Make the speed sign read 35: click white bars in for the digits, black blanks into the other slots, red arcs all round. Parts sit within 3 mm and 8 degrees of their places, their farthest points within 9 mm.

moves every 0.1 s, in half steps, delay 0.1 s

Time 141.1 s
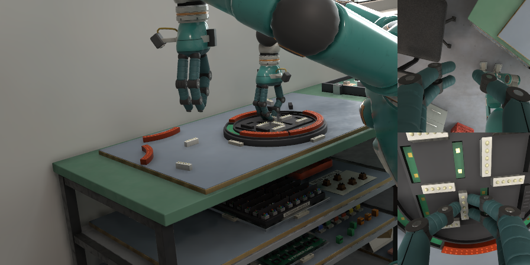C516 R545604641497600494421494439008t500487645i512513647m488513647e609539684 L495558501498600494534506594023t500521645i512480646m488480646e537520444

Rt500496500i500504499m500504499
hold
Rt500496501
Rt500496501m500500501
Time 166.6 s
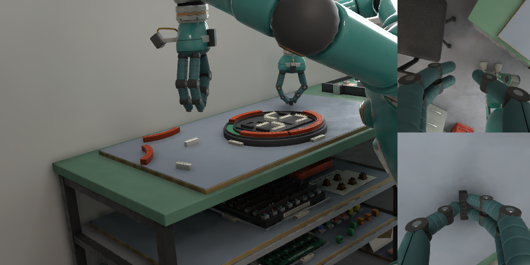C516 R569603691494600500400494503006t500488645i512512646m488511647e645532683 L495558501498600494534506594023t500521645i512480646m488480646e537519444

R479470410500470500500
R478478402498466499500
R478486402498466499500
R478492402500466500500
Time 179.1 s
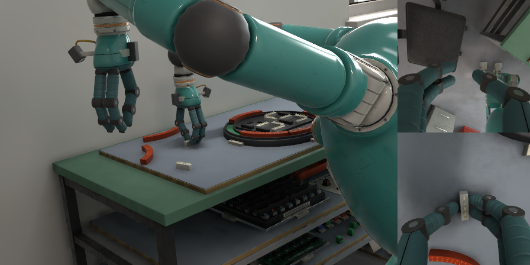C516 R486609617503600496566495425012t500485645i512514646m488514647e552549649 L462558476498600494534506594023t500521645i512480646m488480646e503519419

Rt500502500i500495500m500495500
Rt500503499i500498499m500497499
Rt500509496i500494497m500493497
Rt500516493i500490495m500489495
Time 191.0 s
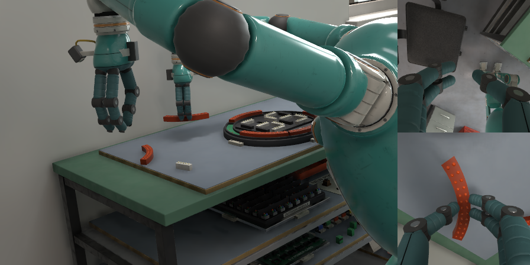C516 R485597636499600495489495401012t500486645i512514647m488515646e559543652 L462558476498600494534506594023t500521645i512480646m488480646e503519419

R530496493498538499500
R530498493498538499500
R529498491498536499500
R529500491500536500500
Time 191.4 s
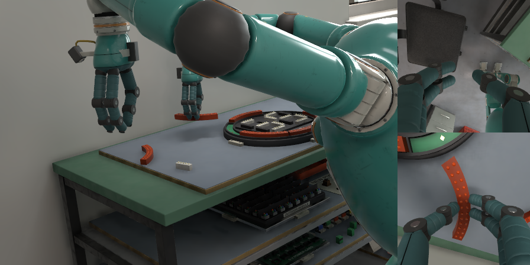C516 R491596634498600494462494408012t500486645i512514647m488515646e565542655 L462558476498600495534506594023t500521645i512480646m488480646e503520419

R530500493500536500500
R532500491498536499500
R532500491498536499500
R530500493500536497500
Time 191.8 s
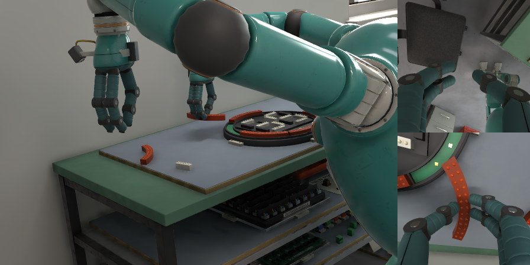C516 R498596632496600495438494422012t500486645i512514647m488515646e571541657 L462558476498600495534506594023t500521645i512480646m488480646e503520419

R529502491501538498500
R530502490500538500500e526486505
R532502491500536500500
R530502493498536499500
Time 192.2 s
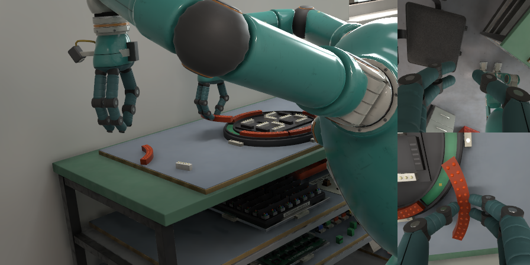C516 R505597630495600497419494442012t500486645i512514647m488515646e577539659 L462557476498600495534506594023t500521645i512480646m488480646e503519419

R529506491498536499500
R529506491500536500500
R529506491500536500500
R528506493498534499500
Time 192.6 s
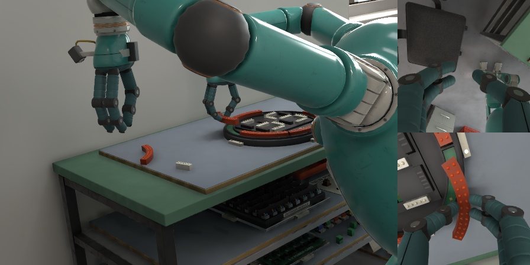C516 R511598628494600498406494466012t500486645i512514647m488515646e582538660 L462558476498600494534506594023t500521645i512480646m488480646e503519419

R522508494498528499500
R515508496500520500500
R507506498500514500500
R503504500500508500500
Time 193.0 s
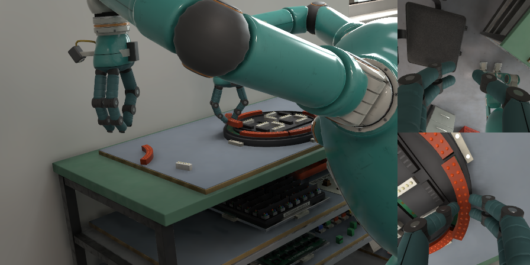C516 R515600627494600499402494482012t500486645i512514647m488515646e585538660 L462558476498600495534506594023t500521645i512480646m488480646e503519419

hold
hold
hold
R501510498504500501500
R501518498507500500500
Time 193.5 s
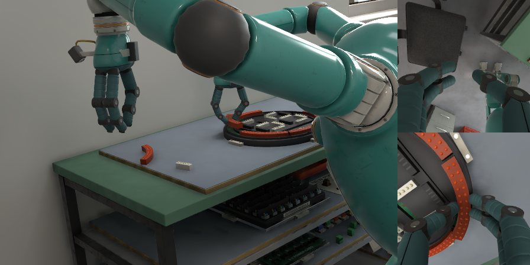C516 R515600628494600499402494483012t500486645i512514647m488515646e585538660 L462558476498600494534506594023t500521645i512480646m488480646e503519419

R501518498
R500512500
R500510500
R500510500
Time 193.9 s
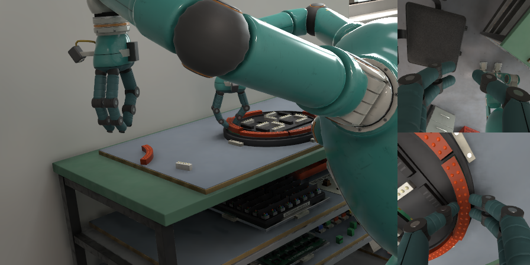C516 R515604627494600502402495483012t500486645i512515647m488515646e584539660 L462558476498600494534506594023t500521645i512480646m488480646e503519419

R500508500
hold
hold
Rt500508497i500494498m500494498
Rt500501500i500499500m500499500
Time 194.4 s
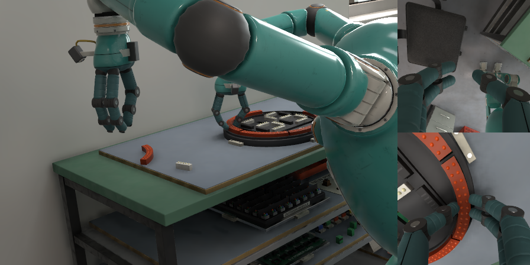C516 R515605627494600502402494483014t500484646i512516647m488516647e584539660 L462558476498600494534506594023t500521645i512480646m488480646e503519419

R500500500t500499500i500502500m500502500
Rt500498500i500503500m500503500
Rt500496500i500504500m500504500
hold
Rt500497500i500502500
hold
R500494500500500497500
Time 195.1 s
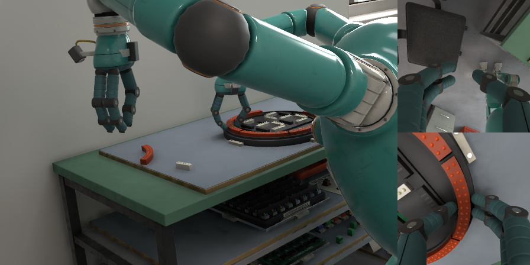C516 R515605627494600502402494483022t500481646i512519647m488520647e584539660 L462558476498600494534506594023t500521645i512480646m488480646e503519419

R500482500500500493500
R504476501501500486500
R516478502501500481500
R520488503501502481500
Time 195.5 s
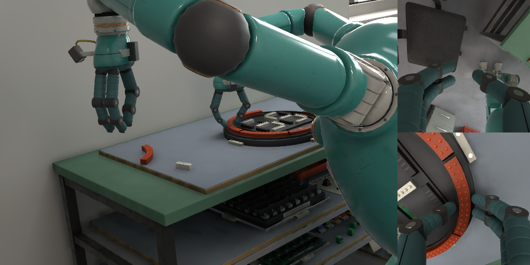C516 R516601627502600502402502483022t500480646i512519647m488520647e581539659 L462558476498600494534506594023t500521645i512480646m488480646e503519419

R518498503501502486500
R510508503
R504512501500500497500
R500516500
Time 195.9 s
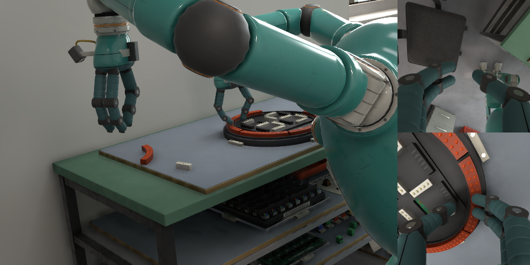C516 R519601628510599503402510484022t500480646i512519647m488520647e580539659 L462558476498600494534506594023t500521645i512480646m488480646e503519419

R498518499
R500526500
R503532500e496504499
R506534502i500505502m500504502
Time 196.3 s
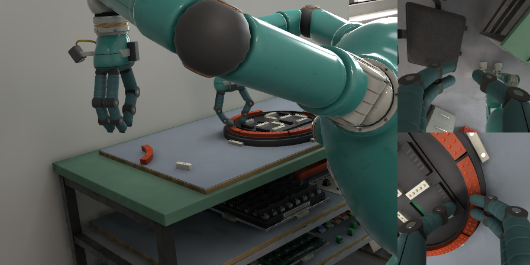C516 R518602628508600503402509484019t500480646i512515644m488516644e580539659 L463557476498600495534506594023t500521645i512480646m488480646e503519419

Ri500506504m500506503
Ri500507504
Ri500508504m500507504
Ri500509505m500508504
R507520500t500502500i500505503m500504503
R509498502t500505498i500501501m500501501
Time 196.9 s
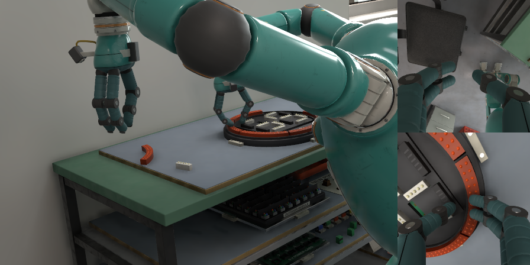C516 R518602628508600503402508484019t500480645i512515644m488516644e580539659 L463558476498600495534506594023t500521645i512480646m488480646e503520419

R500484490500496497500t500509497i500497500m500497500
R484476468500488500500t500499500i500501501m500501501
R467476443500480503500
R453486426499474504500
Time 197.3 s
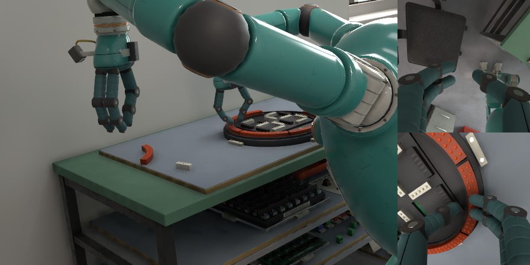C516 R517599623509600503403509478015t500484644i512516646m488516646e574539658 L463557476498600494534506594023t500521645i512480646m488480646e503519419

R447494416498470506500e420504473
R445496412497468508500e421504469
R445500412495470506500e423506463
R447502414496470505500e422508460
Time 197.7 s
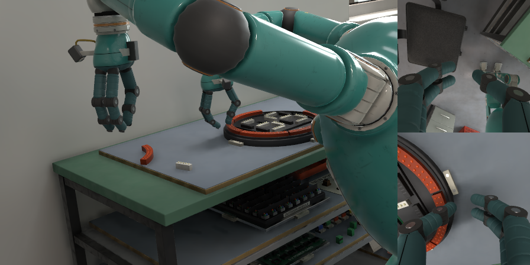C516 R505597605504600503410505457020t500481645i512518646m488518647e557540651 L462558476498600494534506594023t500521645i512480646m488480646e503519419

R447502414495468506500
R447504414495468506500
R447508414495470506500
R447510414495470506500
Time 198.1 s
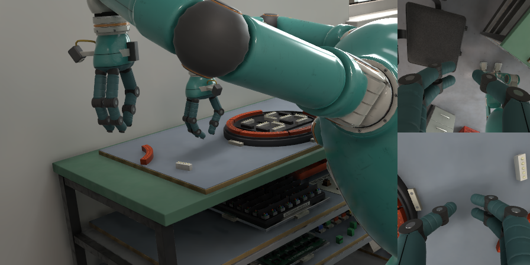C516 R494598586500600500422500437020t500481645i512518647m488518647e542543640 L462557476498600494534506594023t500521645i512480646m488480646e503520419

R451512422494472505500
R460514436495476504500e457508454
R472514454498482503500
R483514473498488503500
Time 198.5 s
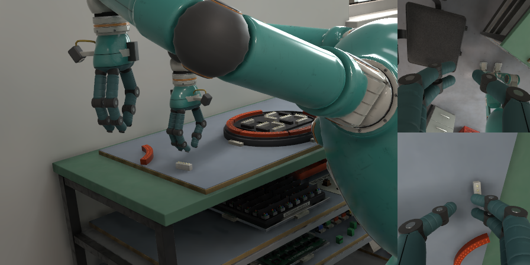C516 R484601570497600497436496423020t500481645i512518647m488518647e532545630 L462557476498600494534506594023t500521645i512480646m488480646e503519419

R494512488
R497506498
hold
hold
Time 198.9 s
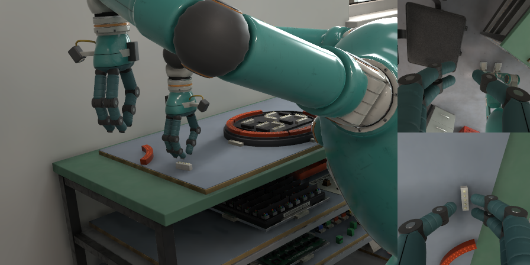C516 R483603568496600496439494421020t500481645i512518647m488518647e531546629 L462558476498600494534506594023t500521645i512480646m488480646e503520419

hold
R498514499500498500500
R498528496500496500500
R500532497
R500526500
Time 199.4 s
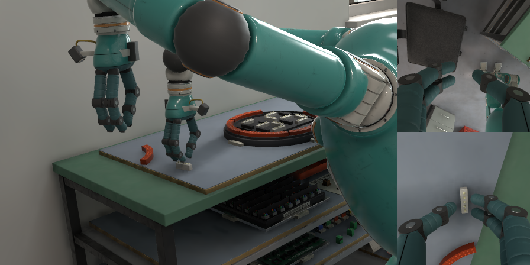C516 R482607567496600496441494420020t500481645i512518647m488518647e531549628 L462558476498600494534506594023t500521645i512480646m488480646e503520419

R500516500
hold
hold
R500500500t500503500i500496500m500496500
Rt500504500i500495500m500495500
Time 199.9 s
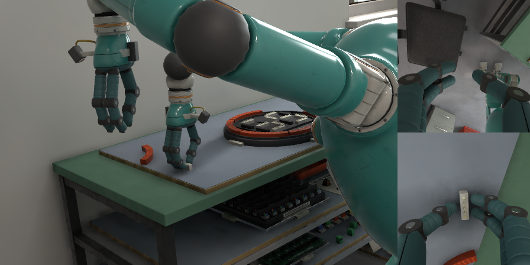C516 R482609567496600496441494420020t500481645i512518647m488518647e531550628 L462557476498600495534506594023t500521645i512480646m488480646e503520419

Ri500495500m500495500
Rt500504500i500495500m500495500
Rt500504500i500495500m500495500
Ri500495500m500495500
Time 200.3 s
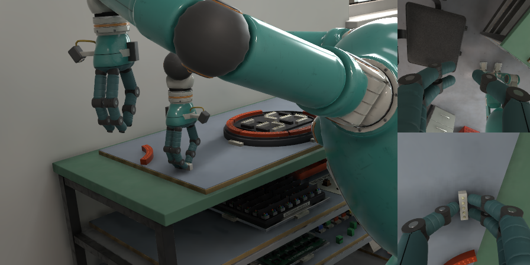C516 R482609567496600496441494420010t500485645i512513647m488513647e531550628 L462558476498600495534506594023t500521645i512480646m488480646e503520419

Rt500502499i500498499m500497499
Rt500508497i500494497m500493497
Rt500514493i500490495m500489495
Rt500516493i500489495m500489495
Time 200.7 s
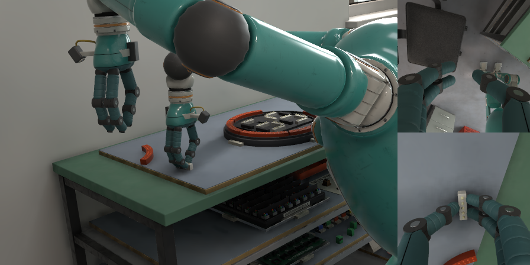C516 R482609567496600496441494420007t500486645i512511646m488511647e531550628 L462558476498600494534506594023t500521645i512480646m488480646e503520419

Rt500516493i500488495m500488495
R500492503
R504482505
R514470515
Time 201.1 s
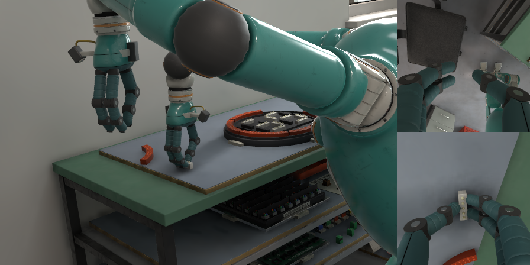C516 R483608568496600496441494420007t500487645i512511646m488511647e531549629 L462558476498600494534506594023t500521645i512480646m488480646e503520419

R526464532
R542466551500504500500
R556470566500506500500e559478558
R561476572500508500500e569478561
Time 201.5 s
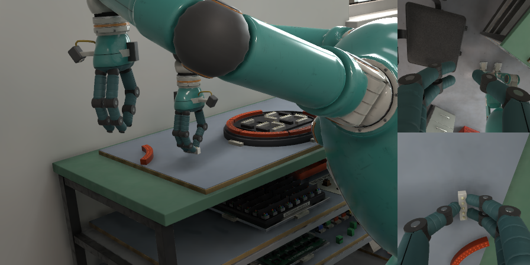C516 R491600578496600496439494421007t500487645i512511646m488511647e540545639 L462558476498600495534506594023t500521645i512480646m488480646e503520419

R563482573500508500500e576480559
R564488575501508498500
R563490576501508498500
R565494577501508498500
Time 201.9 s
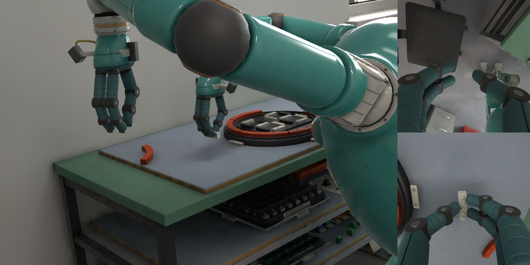C516 R505597594496600496434494425007t500487645i512511646m488511647e558542651 L462558476498600495534506594023t500521645i512480646m488480646e503519419

R563496576500508500500
R563498576500508500500
R564500575501508498500
R564502575501508498500
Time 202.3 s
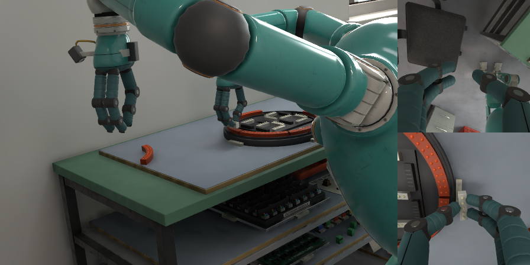C516 R518597611495600496429494430007t500487645i512511646m488511647e580539659 L462558476498600495534506594023t500521645i512480646m488480646e503519419

R563504576501508498500
R563506576501508498500
R561508575500508500500
R553508564500506500500
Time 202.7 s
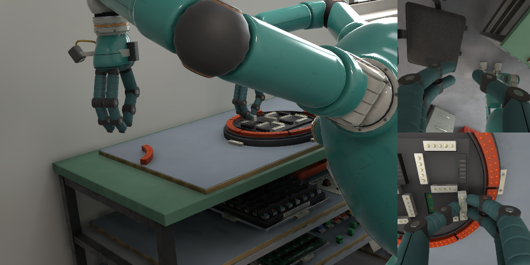C516 R532598628495600496425494434007t500487645i512511646m488511647e603534660 L462558476498600495534506594023t500521645i512480646m488480646e503519419

R542510551501504498500
R528510533501504498500
R516510519
R507506508
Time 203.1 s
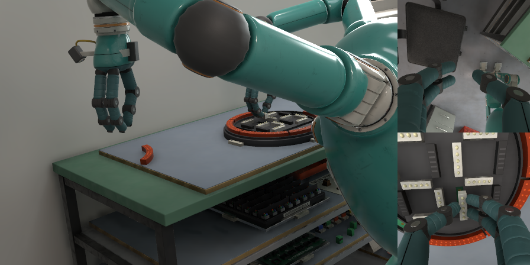C516 R539600636496600497423494436007t500487645i512511646m488511647e612531657 L462558476498600495534506594023t500521645i512480646m488480646e503519419

hold
hold
R498508499498500499500
R498516496
R500518497498502499500
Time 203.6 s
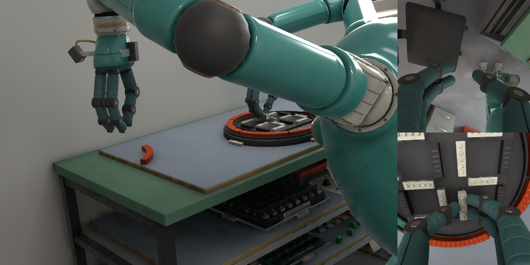C516 R539601636496600496423495436007t500487645i512511646m488511647e612531658 L462558476498600495534506594023t500521645i512480646m488480646e503519419

R501514498
R500510500
R500508500
R500506500
